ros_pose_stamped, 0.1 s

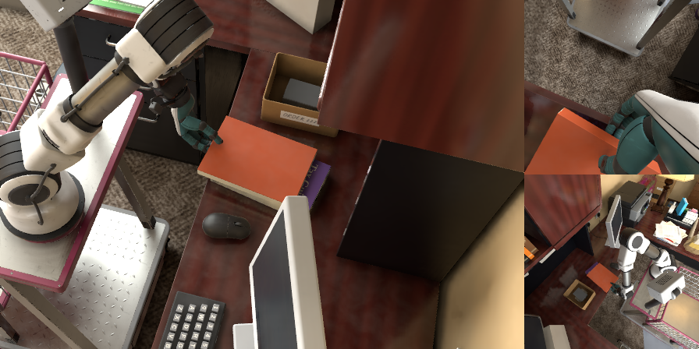R 568 189 816, 91 -19 -37, -36 8 -93, 30, tips 15 25 123, 22 71 125, 5 70 125, -12 70 122. Camera 808 -645 2157, -7 50 -86, 97 24 6
pose: {position: {x: 0.5676, y: 0.1888, z: 0.8161}, orientation: {x: -0.521, y: 0.642, z: -0.437, w: 0.354}}
gripper: {position: 0.0305}
thumb: {thumb_x: 0.0149, thumb_y: 0.0253, thumb_z: 0.1234}
index: {index_x: 0.0222, index_y: 0.0709, index_z: 0.1248}
middle: {middle_x: 0.0045, middle_y: 0.0705, middle_z: 0.1254}
ring: {ring_x: -0.0123, ring_y: 0.0701, ring_z: 0.1218}

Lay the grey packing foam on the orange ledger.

pose: {position: {x: 0.5678, y: 0.1888, z: 0.8158}, orientation: {x: -0.521, y: 0.645, z: -0.434, w: 0.354}}
gripper: {position: 0.0363}
thumb: {thumb_x: 0.0149, thumb_y: 0.0219, thumb_z: 0.1244}
index: {index_x: 0.0212, index_y: 0.0727, index_z: 0.1259}
middle: {middle_x: 0.0042, middle_y: 0.0728, middle_z: 0.1253}
ring: {ring_x: -0.0124, ring_y: 0.0727, ring_z: 0.1214}
